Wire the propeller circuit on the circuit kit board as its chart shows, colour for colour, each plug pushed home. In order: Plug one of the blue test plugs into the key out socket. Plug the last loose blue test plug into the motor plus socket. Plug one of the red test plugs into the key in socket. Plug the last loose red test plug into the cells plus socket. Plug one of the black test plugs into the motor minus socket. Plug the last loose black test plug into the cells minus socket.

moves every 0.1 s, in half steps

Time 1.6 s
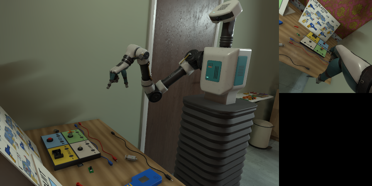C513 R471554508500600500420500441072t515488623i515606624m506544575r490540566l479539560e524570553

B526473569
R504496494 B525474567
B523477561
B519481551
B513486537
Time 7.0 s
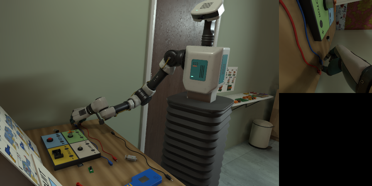C513 R409621529458571557420500441009t515529624i515564625m506544574r490540566l478539560e512579564

R502508499
R502508499
R502506499
R502504499
R502502499
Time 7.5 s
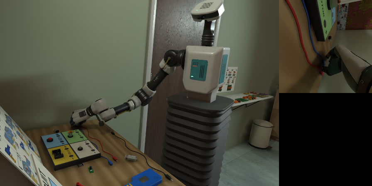C513 R409623529458570557419500441009t514529624i515564625m506544574r490540566l478539560e512580563

R502496499
hold
Ri500501500
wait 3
Rt500504500i500496500
hold
R502498499t500504500i500495500
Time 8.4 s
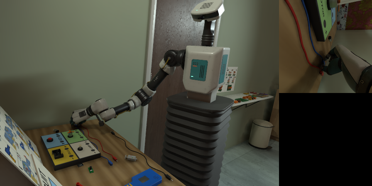C513 R409623529458571557420500441006t515532624i515562625m506544574r490540566l478539560e512580563

Rt500504500i500495500
Ri500495500
Rt500504500i501493499
Rt501501500i501495499
Rt501507498i502491497m500500498r500500498l501500499
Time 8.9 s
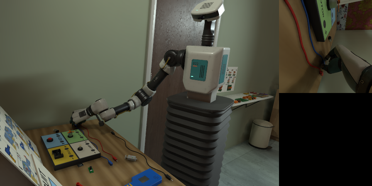C513 R409623529458570557420500441002t515535625i516559626m506544574r490540566l478539560e512580563

Rt501512496i502486495m500500497r500500497l501500497
Rt501514495i502485494m500500497
Rt502515495i503484494m500500497r500500497l501500497
Rm500500497r500500497
Rm500500497l500500498
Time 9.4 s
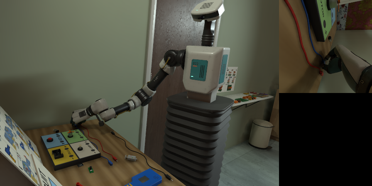C513 R409623529458570557420500441000t515536624i516558626m506544570r490540562l479539556e512580563

Rm500500497r500500497l500500498
hold
Rm500500497r500501497l500501498
hold
Rm500500497r499501498l500501498
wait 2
R504486498m500501498r500501499l500501499
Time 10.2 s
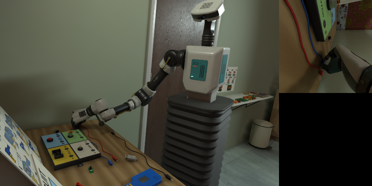C513 R409623529458570557420499441000t515536624i516558626m506544564r490541557l479540552e512580563

R504470496
R502442486496500497500t502512496i502487495r500502499
R502424477488502495500t501508498i501491497l500501500
R495416467472508489500t501507498i501492498m500500501r500501500
R488420459458512483500t501506498m500499502r500500501l501500501
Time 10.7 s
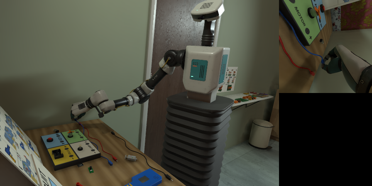C513 R409610524462577551418497443001t515535624i516558626m506545563r490543556l478542551e507576566

R484426454449512479500t501508498
R482434451446510478500
R482440451447510475500t501509497i501490496
R483446448447510475500t501511497i501489496m500501499
R484458445446510473500t502512496i502488496r500500499
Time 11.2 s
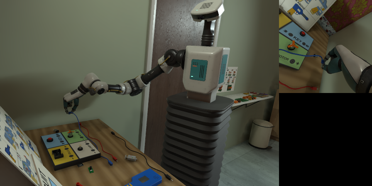C513 R405596512482597517412492452001t515535624i516557626m506544564r490543557l479542552e495564567

R484470445447508475500t502514495i502487495l500500499
R482484446447508475500t502512496i502488496m500500499
R484498450445510476500t502513496i502486495
R486512454445512476500t502515495i503485494
R486520455446514478500i502485494
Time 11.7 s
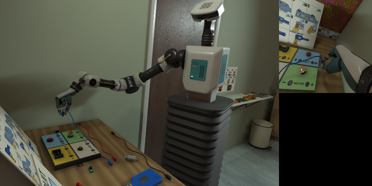C513 R401593495507594466406495465000t515536624i517557626m506545563r490543556l478542551e490560562

R490530458448514477500
R495540462451514478500t502514495
R496552470461514484500
R499560480474510488500
R503552487488504495500t502512496i502487496
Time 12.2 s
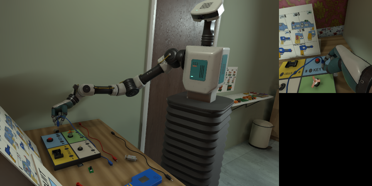C513 R400604485517573433403501477001t515536624i516557626m506545563r490543556l478542551e490563555

R504536494495502498500t502514495i502486495
R504516500t502513496i502487496
Rt501508498i501491497
Rt501506498i501493497m500500501l500500501
Ri501492498r500500501
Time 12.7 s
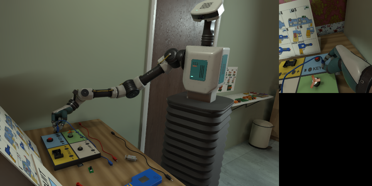C513 R400610484517571431403502478001t515535624i516558626m507545563r490543556l478542551e491565552

Rt501507498i501493498m500499502
Rl501500501
hold
hold
hold
R505496502499500503500
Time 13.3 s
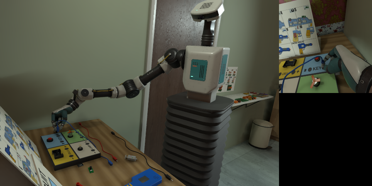C513 R400610484517571431403502478001t515535624i516558626m507544565r490543557l479542552e491565552

R505500502497500504500
R505504502496500504500
R505506502494500505500
R505504502494500505500
R505502502
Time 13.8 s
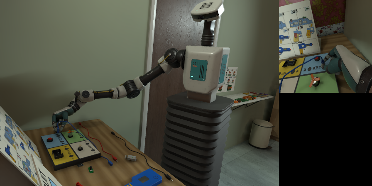C513 R400611484514569429403497478001t515535624i516558626m507544565r490543557l479542552e492565554

R504502500
R504502498
R504502498
R503502501
R503502501
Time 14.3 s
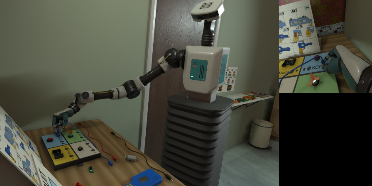C513 R400613484514568428403496478001t515535624i516558626m507544565r490543557l479542552e492566553

R504502500
hold
R504500500
Rt501509497i502491497
Rt501511497i502490497m500501499
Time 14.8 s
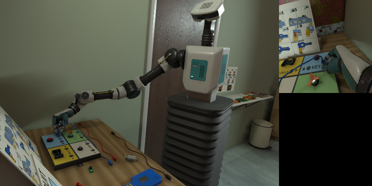C513 R400614485514568428403496478001t516535624i516557626m507544565r490543557l479542552e492566552

Rt501512496i502489496r499500499l500500499
Rt501515495i502485494
R504500498t502523491i504476490
R504502498t503526489i505474488
R504504498t502527489i505474488
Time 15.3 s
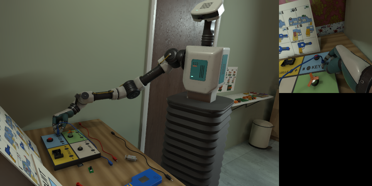C513 R400614484514568428403496478000t516536624i516557626m507545564r489543556l478542551e492566552

R504506498m500500499
R504506500
R504510500
R504512500
R505516497502500499500
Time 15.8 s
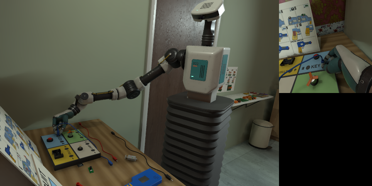C513 R400615485514568428403496478000t516536624i516557626m507545563r489543556l478542551e491566551

R505518497
R504518498
R504520500
R504522500
R501498497502500499500
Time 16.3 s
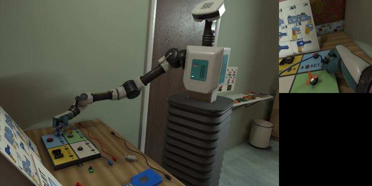C513 R400617485513568428403496478000t518536624i517557626m507545563r489543556l478542551e491565549

R503494496
hold
R504498498
hold
Rt500526488r500501499
R504496498t500516494i503483493
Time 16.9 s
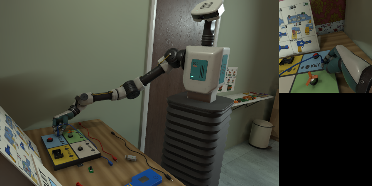C513 R400617484514568428403496478000t517536624i516557626m507545563r489543556l478542551e491566550

R504494498t500503499i500497499r500499500
R504492498t500498500i499502500r500499500
Rt500496500i499503500
R504488503t500493500i499507500m500500502r500500502l500499501
R503478510t499494500i499507499m500501504r500500504
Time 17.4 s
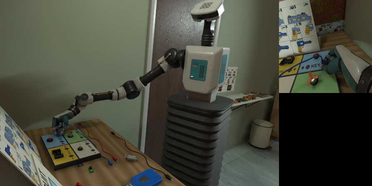C513 R400616484514568428403496478006t517532624i515561626m507545563r490542557l478541551e492566551

R501462520t499497500i500504499m500499506r500499503l501498505
R499438530t499500500m500497506r500498506l501499504
R500412527502498499500i500499500m500498505r500499505
R513396507505494497500m499500505r500499505l500500502
R533400477507488496500m500500502r500500502
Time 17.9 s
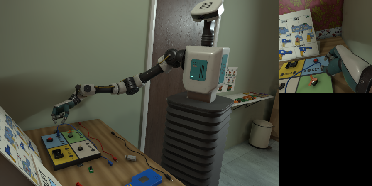C513 R400599489515570430403497476010t516529624i515565625m506543572r490540564l479540556e490561563

R562432444507486496500m500500502r500500502l500500502
R585458424504488496500r500500501
R599472421500488496500m500501501l500500502
R604476426496488496500
R604482430494488496500l501500501
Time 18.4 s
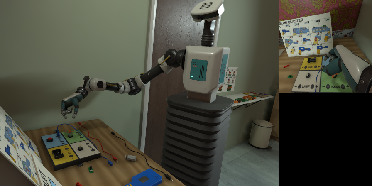C513 R421588473525571434406501466010t516529624i515564625m507544574r490540566l478539559e494564566

R606492431496488496500
R605500429496488497500
R605508425496486497500
R601518425496486497500
R597528426496488497500
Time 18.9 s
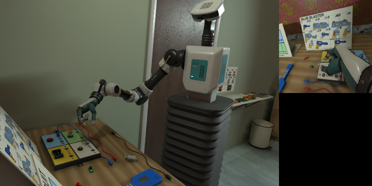C513 R446589457533568435410502457010t516529624i515564625m507544574r490540566l479540559e507578556

R596544429498494496500
R591556436503500501500
R588570444507504505500
R578574454508508507500
R562574467509508509500
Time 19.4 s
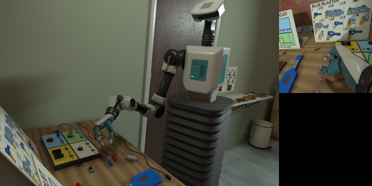C513 R469603441534570437411502455010t516529624i515564625m507544574r490540566l479540559e534592535

R541566479506506508500
R522552491
R507532496
R502512499
hold
